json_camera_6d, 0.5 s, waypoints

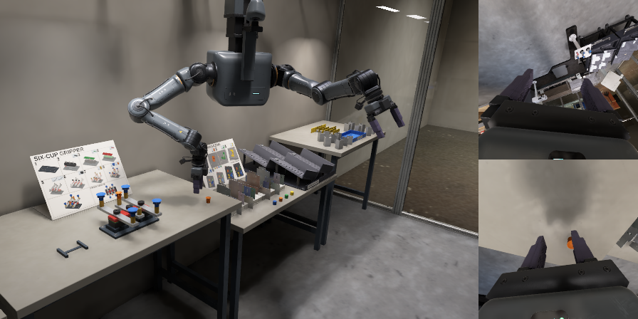R -206 146 1858, -5 95 31, 16 -29 94, 50. L 575 -114 1412, 45 89 1, 85 -44 30, 94. Base. Camera 1658, 5 -95 -31
{"right": {"position": [-0.206, 0.146, 1.858], "rotation": [-0.985, -0.096, 0.141, 0.164, -0.294, 0.942], "gripper": 0.050}, "left": {"position": [0.575, -0.114, 1.412], "rotation": [-0.268, 0.127, 0.955, 0.849, -0.437, 0.297], "gripper": 0.094}, "base": [0.000, 0.000, 0.000]}

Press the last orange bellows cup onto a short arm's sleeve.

{"right": {"position": [-0.158, 0.174, 1.888], "rotation": [-0.988, -0.090, 0.124, 0.145, -0.296, 0.944], "gripper": 0.050}, "left": {"position": [0.575, -0.114, 1.412], "rotation": [-0.269, 0.127, 0.955, 0.849, -0.436, 0.297], "gripper": 0.094}, "base": [0.000, 0.000, 0.000]}
